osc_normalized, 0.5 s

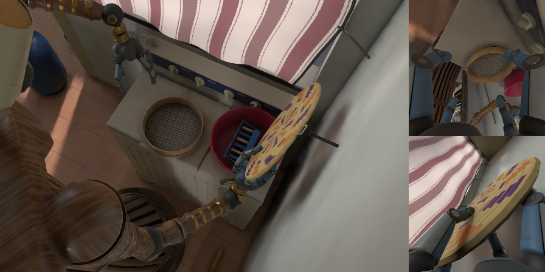R 618 -232 344, 51 11 85, 43 -89 -14, 29, tips 0 -21 184, 110 5 178, 0 27 179, -111 6 178. L 446 372 231, -6 -41 -91, 91 34 -21, 160, tips 0 90 179, 87 0 179, 0 -89 179, -88 0 179. Camera 203 -456 1532, 22 31 -92, 81 -59 0

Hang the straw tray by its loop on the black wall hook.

[0.081, -0.154, 0.000, 0.000, 0.000, 0.000, 0.86, 0.000, 0.000, 0.000, 0.000, 0.000, 0.000, 0.000, 0.000, 0.000, 0.000, 0.000, 0.000, 0.097, -0.163, -0.105, -0.068, -0.281, -0.807, -0.29, 0.000, -0.084, 0.003, -0.112, 0.000, 0.000, 0.000, 0.115, 0.002, 0.114, 0.000, 0.002]
